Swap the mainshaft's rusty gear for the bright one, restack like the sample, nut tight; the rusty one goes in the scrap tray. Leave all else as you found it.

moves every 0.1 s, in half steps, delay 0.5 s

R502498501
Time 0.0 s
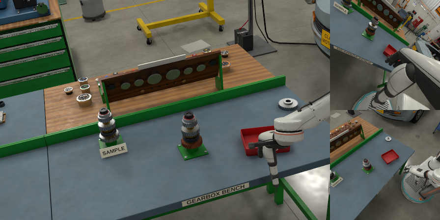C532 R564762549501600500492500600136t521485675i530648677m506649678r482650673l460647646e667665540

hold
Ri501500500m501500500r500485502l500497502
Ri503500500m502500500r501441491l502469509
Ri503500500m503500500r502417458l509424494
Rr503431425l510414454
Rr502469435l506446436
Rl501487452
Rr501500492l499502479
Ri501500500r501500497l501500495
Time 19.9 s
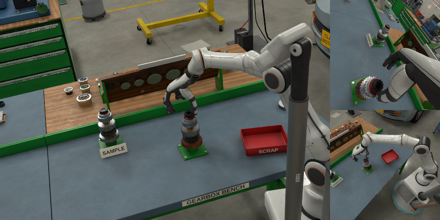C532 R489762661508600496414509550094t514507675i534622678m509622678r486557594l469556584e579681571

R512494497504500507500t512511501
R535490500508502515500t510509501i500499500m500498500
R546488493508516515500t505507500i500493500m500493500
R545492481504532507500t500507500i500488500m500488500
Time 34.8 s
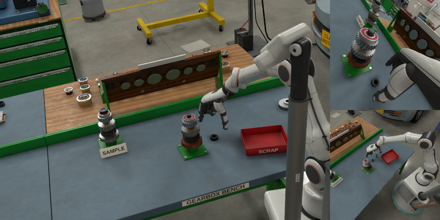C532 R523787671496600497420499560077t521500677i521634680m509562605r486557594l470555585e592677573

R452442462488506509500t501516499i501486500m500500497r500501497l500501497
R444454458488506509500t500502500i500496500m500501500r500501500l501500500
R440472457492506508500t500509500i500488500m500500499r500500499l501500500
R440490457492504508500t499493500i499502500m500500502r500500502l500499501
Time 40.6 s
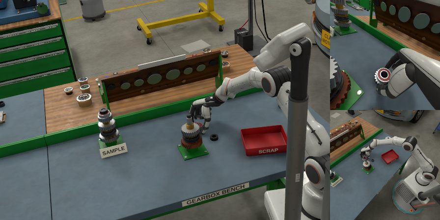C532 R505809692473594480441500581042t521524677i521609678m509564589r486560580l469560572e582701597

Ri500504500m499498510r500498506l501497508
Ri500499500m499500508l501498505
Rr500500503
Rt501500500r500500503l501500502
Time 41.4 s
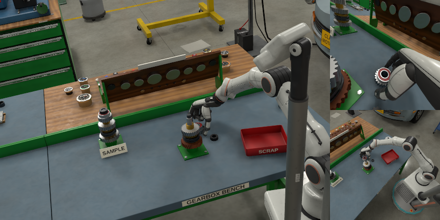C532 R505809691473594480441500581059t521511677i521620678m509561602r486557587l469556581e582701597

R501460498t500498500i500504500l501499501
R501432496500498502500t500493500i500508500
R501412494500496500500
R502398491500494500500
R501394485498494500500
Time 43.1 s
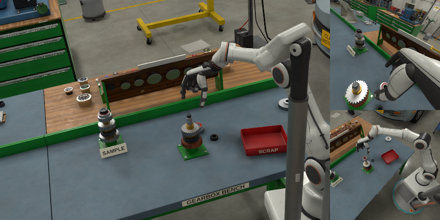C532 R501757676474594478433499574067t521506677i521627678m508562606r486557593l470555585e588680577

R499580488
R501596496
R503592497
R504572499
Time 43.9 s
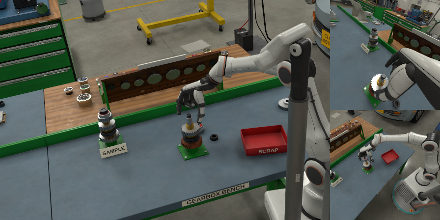C532 R496768654476594476429500570067t522506677i521627678m508562606r486557594l470555585e589674566

hold
R502498500
Rt500504500i500497500
Rt500510500i500492500
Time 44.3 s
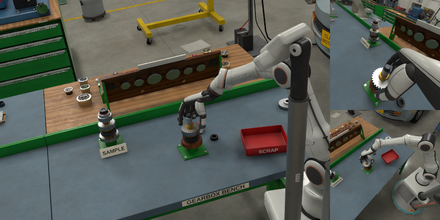C532 R496781654476594476429500570067t522506677i521627678m508562606r486557594l470555585e587677570

Rt500513500i500488500
Rt500512500i500488500
Rt500499500i500499500
Rt500510500i501492500m500500498r500500499l500500499
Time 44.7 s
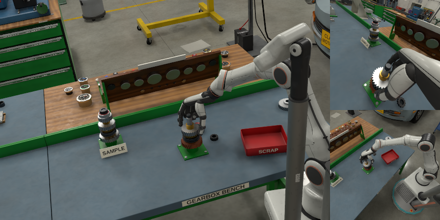C532 R496781654475594476429500571067t522506677i521627678m508562606r486557594l470555585e587677570

Rt501525497i502477497m500499495r500500496l500500496
Rt503541493i504463493l501501496
R501494498i504463493m501500495r499500496l501501496
R501480498t503544491i504460491m501500495r499500496l501501496
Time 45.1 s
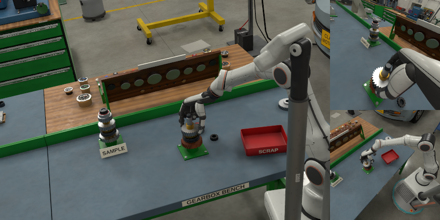C532 R496781654476594476429500571053t522515677i521616678m508562606r486557594l470555585e587677570

R501460498t503543491r500500496
R502426500m500500496r500501496l500501497
R504394501m500500496r500501496l500501497
R504380501
R501382498m500500496r500501496l500501497
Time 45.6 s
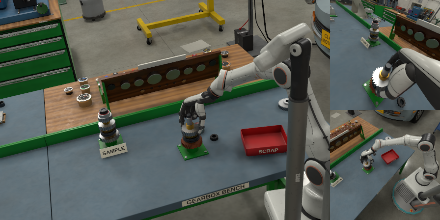C532 R496781654476594476429500571050t522517677i522614678m509561600r486557589l470556580e587677570

R496406491
R485426479500496500500t505541492i504461492m500501497r500502498l500501498
R465458457500494500500
R446484439500494500500t504540492i503462492m500502499r499502499l500501499
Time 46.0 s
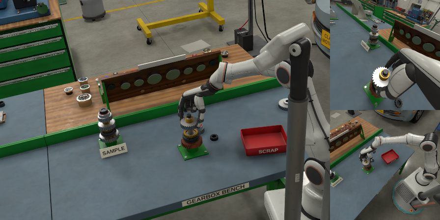C532 R496769654475594476429500571049t520517677i522615678m509562594r486558584l470557576e589674566

R437506429500492500500
R440514430500490500500t504539493i503463493
R445526435499490502500
R448540441499492502500t504538493i504464493r500501499
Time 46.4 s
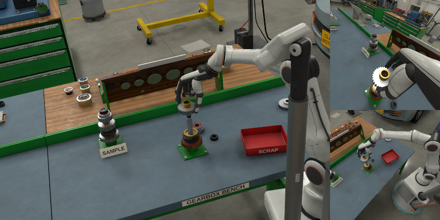C532 R495750652476594476429500570050t521517677i522615678m509562590r486559581l469559573e591672561

R457552449500492502500
R462562454500490502500
R466574461500490502500
R472584470500490502500
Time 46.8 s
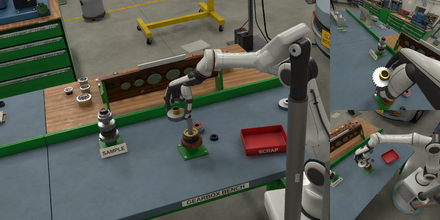C532 R482751638478594475425500566051t521517677i520615678m509564589r486561580l468560572e589671558

R479594474500490502500
R487596481499492502500
R491598488499492502500
R496596493500492500500
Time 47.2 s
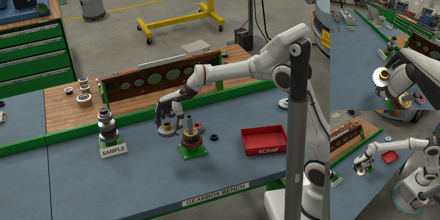C532 R471764626480594473420500560051t521517677i520615678m509564589r486561579l468560572e584673558

R499582496
R502558500500498502500t503537493
R504534499
R504526499t502528496i504473496
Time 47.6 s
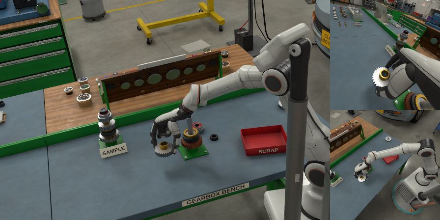C532 R466785621482594471416500554051t522517677i520615678m509564589r486561579l468560572e576678563

R502510500t500510499i501491499
Rt499500500i500501500
Rt500499500i499501500
Rt500499500i499502500
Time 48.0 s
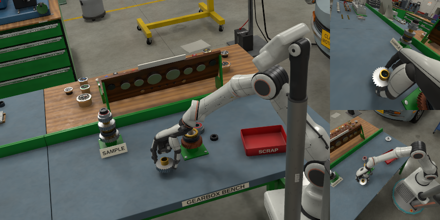C532 R464803620483594470413501550051t522517677i520615678m509564589r486561579l468560572e569684569

Rt500499500i500502500
Rt500494500i500505500m500499502r500499502l500499502
Rt500489500i501510500m500499508
Rt500491500i501509500m500497510r500497508l501497507
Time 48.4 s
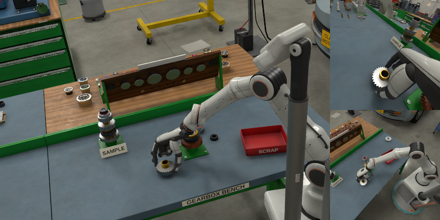C532 R464807620483594470414500550054t522515677i520616678m509564589r486561579l468560572e568686570

Rt500496500i501505500m500499510r500498505l502496506
Rm499500508r500496506l501498507
Rr500497505l500501504
Rl500501504
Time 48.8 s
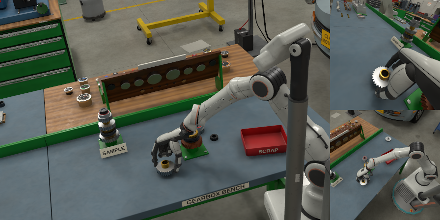C532 R465807620483594470414500550059t522511677i520621678m509563591r486560580l468559573e568686570

Rm500500501r500500503
Rr500501502
R501494498r500501502l501499501
R501480498m500500501r500501502l501499501
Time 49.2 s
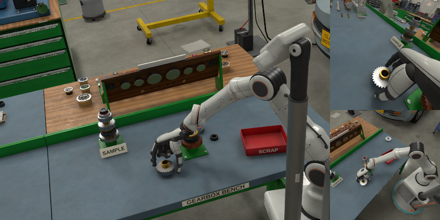C532 R465807620483594470414500550068t522505677i521628678m509562603r486556588l469556581e568686570

R504462499
R504434501500504500500r500501501
R507410502500506500500t499502500i500497500
R510394506502508500500t500503500i501496500m500500499
R515394511500508500500t500512500i501487500m500500496r500501497l500501497
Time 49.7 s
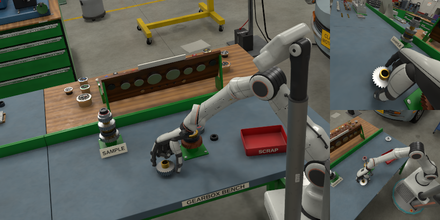C532 R465807620483594470414500550068t522505677i521628678m509562605r486556592l469556584e568686570

R521394520500508500500t500500499i500499500m501500500r499500500l501500500
R529400526500510498500t500499500m500500501r500500501l500500501
R534410531500510498500
R538418538500510500500i500502500
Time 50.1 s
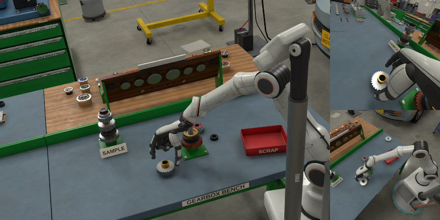C532 R465794620482594471415500552068t522505677i521627678m509562606r486557594l470555585e573681566

R544432545500508500500
R552442551500508498500
R557456558500508498500
R563466563500508500500
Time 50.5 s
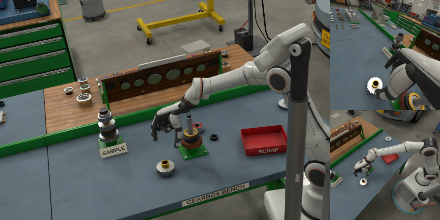C532 R469772624480594473419499559062t521509676i521622678m509562605r486557593l470556584e581674560

R566478566500508500500
R568488568500508500500
R555510557500506498500
R538536538500506498500
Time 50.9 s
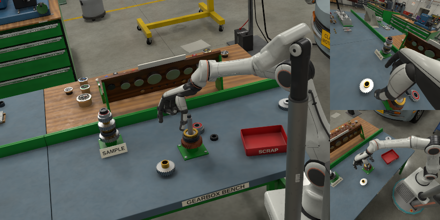C532 R478757634478594474423499564063t521508677i521624678m509562605r486557594l469556585e587672558

R519568518
R507590502
R501604498
R501604498
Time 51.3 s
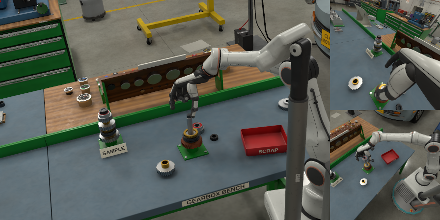C532 R491752648476594475428499569063t521508677i521624678m509562605r486557594l469556585e591672560

R503594497
R503576497
R501552498
R501534498
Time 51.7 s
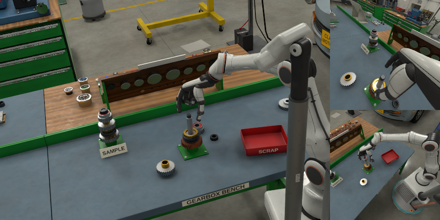C532 R496765654476594475429501571063t521508677i521624678m509562605r486557594l469556585e589674565

R501516498
hold
hold
hold
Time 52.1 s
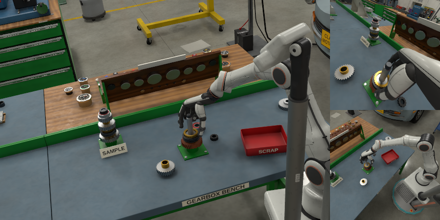C532 R496785654476594475429501571063t521508677i521624678m509562605r486557594l469556585e586678571

Rt500502500i500497500
Rt500508500i500491500
Rt500511500i500488500
Rt500511500i500488500
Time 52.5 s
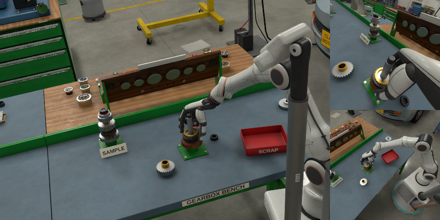C532 R496790654476594476429500571063t521508677i521624678m509562605r486557594l469556585e585679573

Rt500510500i500495500
Rt500503500i500496500r500500499l501500499
Rt501513499i502485499m500500496r500500496l501500497
Rt501524497i502474496l501501496
R501496498t501527496i502472495m500500495r500500496l501501496
